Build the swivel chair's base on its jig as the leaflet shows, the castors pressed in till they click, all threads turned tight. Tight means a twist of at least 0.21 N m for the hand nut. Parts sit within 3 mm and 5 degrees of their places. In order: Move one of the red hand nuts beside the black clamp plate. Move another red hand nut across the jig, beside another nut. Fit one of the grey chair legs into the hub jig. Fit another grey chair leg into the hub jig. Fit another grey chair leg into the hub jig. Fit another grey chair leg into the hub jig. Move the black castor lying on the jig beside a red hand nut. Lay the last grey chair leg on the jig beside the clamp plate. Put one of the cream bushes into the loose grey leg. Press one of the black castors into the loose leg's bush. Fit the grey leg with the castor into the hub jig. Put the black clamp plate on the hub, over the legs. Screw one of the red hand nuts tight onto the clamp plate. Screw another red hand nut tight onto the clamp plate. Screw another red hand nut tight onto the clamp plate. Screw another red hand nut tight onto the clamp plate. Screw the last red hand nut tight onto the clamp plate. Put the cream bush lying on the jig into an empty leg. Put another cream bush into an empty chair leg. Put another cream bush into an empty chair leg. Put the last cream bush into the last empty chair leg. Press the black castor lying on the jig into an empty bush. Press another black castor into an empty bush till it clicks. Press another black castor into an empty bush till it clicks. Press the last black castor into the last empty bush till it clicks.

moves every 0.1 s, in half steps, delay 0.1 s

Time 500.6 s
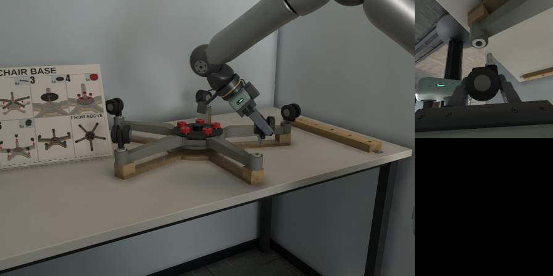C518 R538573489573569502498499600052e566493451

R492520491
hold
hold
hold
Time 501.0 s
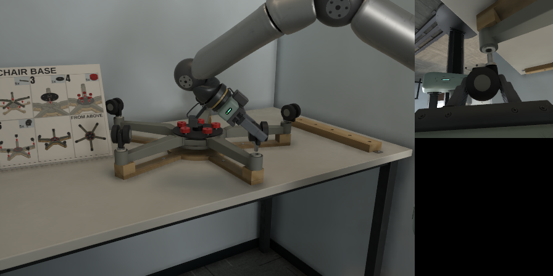C518 R537575487577564501499500600052e564496451

R500502500
hold
R500504500
R503508500
R503512500
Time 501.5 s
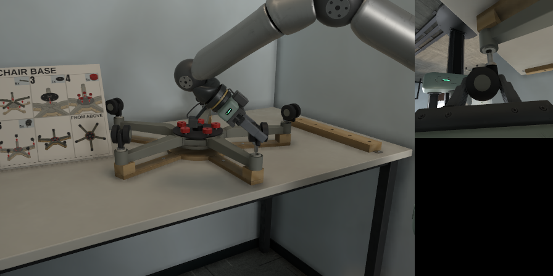C518 R537576487577564500499500600052e563496451

R500514500
R498516499502500501500
R500520500
R500522500
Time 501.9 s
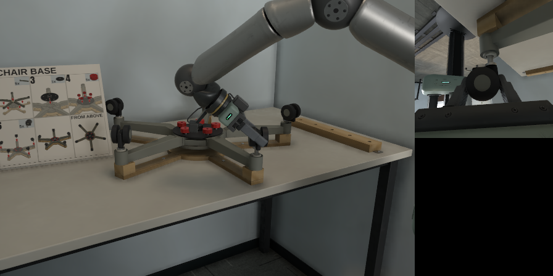C518 R537580487576564501499500600052e563498451

R500522500
R500520500
R500522500
R502526501
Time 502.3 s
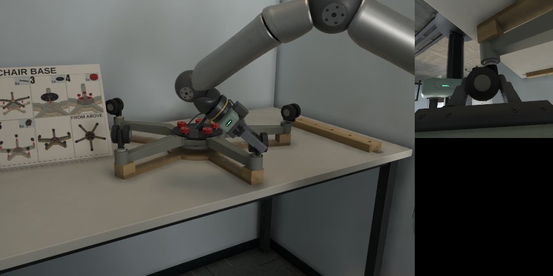C518 R537582487577564501499499600052e561500451

R502528501
hold
hold
hold
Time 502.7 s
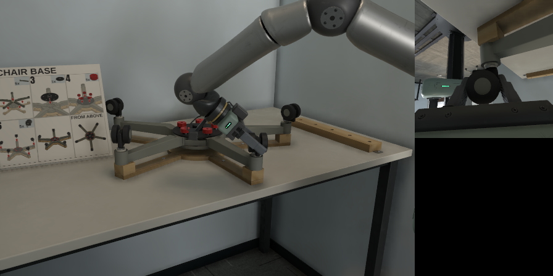C518 R536584487577564501499500600052e561501451

hold
R503510500
R503502500
R503496500
R503492500
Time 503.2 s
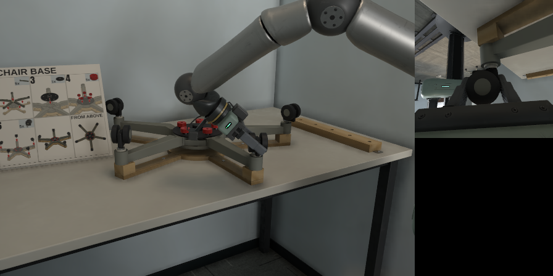C518 R536584487577564501499500600051e561500451

hold
R503492500500500500500
hold
hold
R503492500500500500520
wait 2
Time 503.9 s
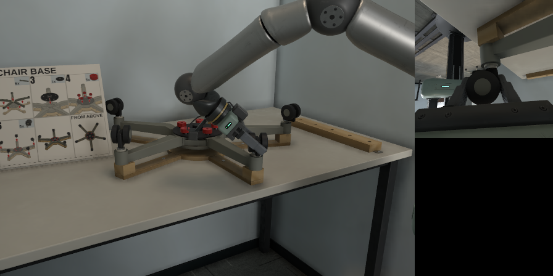C518 R537583487577564501499500600071e562500451

hold
hold
hold
R500492500
